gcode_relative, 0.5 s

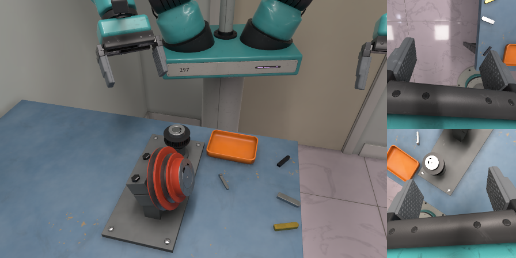R 530 -266 193, 64 25 -73, 40 -92 4, 94. L 661 159 231, 49 -15 -86, -44 -90 -9, 94. Camera 1033 -188 484, -75 5 -66, 6 100 0

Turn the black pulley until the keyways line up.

T1 G91 G1 X21.0 Y30.8 Z-26.8 A3.8 B4.1 C-19.9 S94.0
